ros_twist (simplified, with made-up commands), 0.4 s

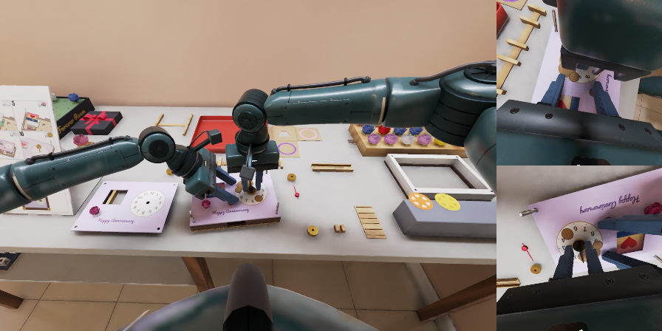R 458 -8 53, 1 0 -100, -12 99 0, 21. L 451 42 44, 8 -65 -76, -99 -12 0, 49. Base. Head 0 44. Camera 110 0 457, 72 0 -69, 0 -100 0

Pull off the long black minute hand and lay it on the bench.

right_twist: {linear: {x: 0.000, y: 0.000, z: 0.000}, angular: {x: 0.00, y: 0.00, z: 0.01}}
right_gripper: {position: 0.000}
left_twist: {linear: {x: 0.000, y: 0.000, z: 0.000}, angular: {x: 0.00, y: 0.00, z: 0.00}}
left_gripper: {position: 0.049}
cmd_vel: {linear: {x: 0.000, y: 0.000}, angular: {z: 0.000}}
head: {pan: 0.00, tilt: 0.00}
